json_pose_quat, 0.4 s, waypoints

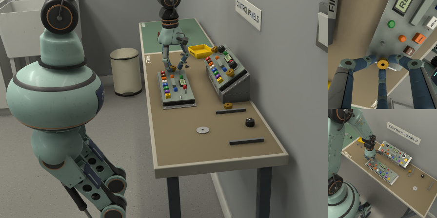R 344 38 41, 0 0 -100, -100 6 0, 31, tips 0 -23 146, 20 12 147, -21 12 147. Base. Camera 231 -1361 542, 4 90 -43, 99 -8 -7
{"arm": {"position": [0.344, 0.038, 0.041], "rotation": [0.001, 0.687, -0.727, 0.001], "gripper": 0.031, "thumb": [0.000, -0.023, 0.146], "index": [0.020, 0.012, 0.147], "middle": [-0.021, 0.012, 0.147]}, "base": [0.000, 0.000, 0.000]}

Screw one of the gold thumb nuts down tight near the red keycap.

{"arm": {"position": [0.343, 0.038, 0.040], "rotation": [0.001, 0.671, -0.741, 0.001], "gripper": 0.022, "thumb": [0.000, -0.019, 0.146], "index": [0.016, 0.009, 0.147], "middle": [-0.017, 0.010, 0.147]}}
